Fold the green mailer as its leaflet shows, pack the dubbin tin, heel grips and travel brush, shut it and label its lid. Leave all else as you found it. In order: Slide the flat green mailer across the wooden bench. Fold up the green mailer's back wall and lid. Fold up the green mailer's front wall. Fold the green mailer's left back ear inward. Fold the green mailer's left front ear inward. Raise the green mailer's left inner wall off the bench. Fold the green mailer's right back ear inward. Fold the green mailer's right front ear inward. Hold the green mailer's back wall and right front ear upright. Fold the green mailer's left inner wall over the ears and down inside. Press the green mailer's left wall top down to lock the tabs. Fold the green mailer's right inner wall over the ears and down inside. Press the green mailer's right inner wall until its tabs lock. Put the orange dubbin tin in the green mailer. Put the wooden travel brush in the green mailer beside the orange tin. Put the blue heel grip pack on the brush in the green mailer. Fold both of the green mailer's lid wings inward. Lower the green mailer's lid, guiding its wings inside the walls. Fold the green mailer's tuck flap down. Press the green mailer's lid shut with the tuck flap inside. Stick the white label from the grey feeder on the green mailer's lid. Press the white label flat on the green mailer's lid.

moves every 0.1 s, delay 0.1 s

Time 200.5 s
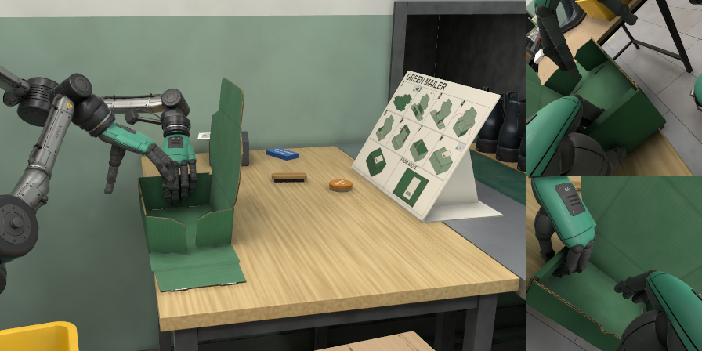C517 R438594535504600501596496527096t515488623i521606624m504606625r488607622l472604602e403585452 L449610568501600491486509599003t517457622i521438625m505439624r488441621l473440609e367564607

R475496534503494492500t500515501i500488501m500488500r500488500 L500499501500504500500
R477497535503494493500t499508501i500490500m500488500r500489500l500494503 L500500501500505500500t502469481i499522491r501506498l500501500
R486502537502496495500t499506500i500496500m500495500r500495500l500496502e501499526 L500500500500505500500
R494506536i500497500m500496500r500496500l500495502e502497528 L501500499500504500500
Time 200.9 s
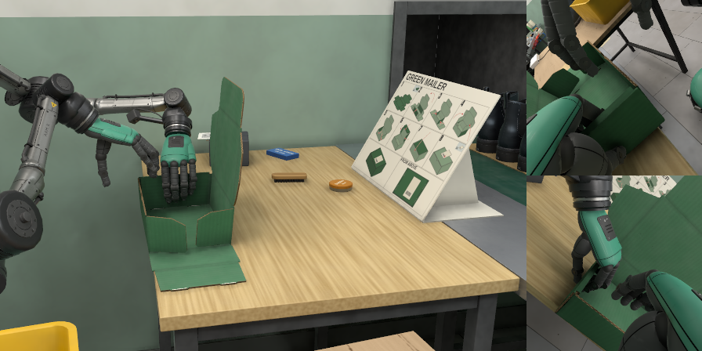C517 R430592548514599505593485534074t515502625i521591626m504592625r488592622l473595607e402585460 L449609568501600491491509599003t517456622i520438625m505440624r488442621l473441609e369563607

R498505524t501511500i500497500
Rt500501500i500499500l500499501 Lm500506498
Rl500499500
hold
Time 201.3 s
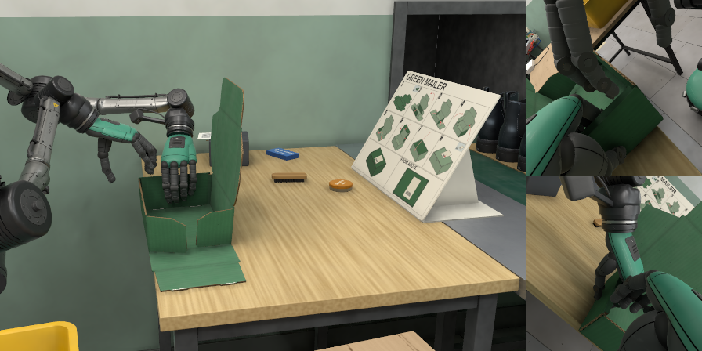C517 R428594558515599506592483535063t515509625i521588626m504588625r488589622l473590609e402585468 L449610568500600491495509599003t517456622i520438625m505440624r488443620l473441609e370563606

Rl500501500
hold
R501501498500498500500
R503504495500494500500 Lt501469482r500505498
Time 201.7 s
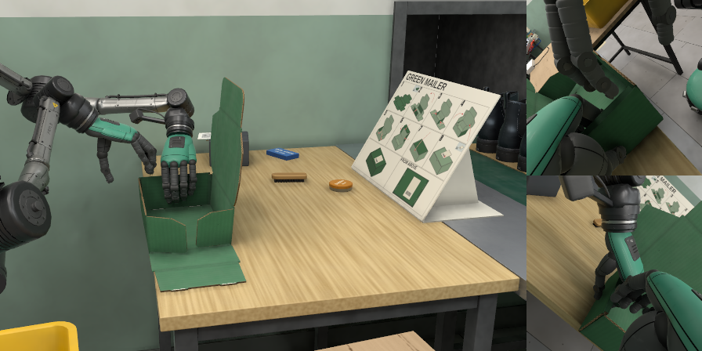C517 R428594558515599506592483535067t515506625i521588626m504588625r488589622l473588609e402585468 L449609568500600491495509599003t517456622i520438625m504440624r488443620l473441609e370563606

R503506494500494500500
R501506496
R500506499500499500500
R500507500
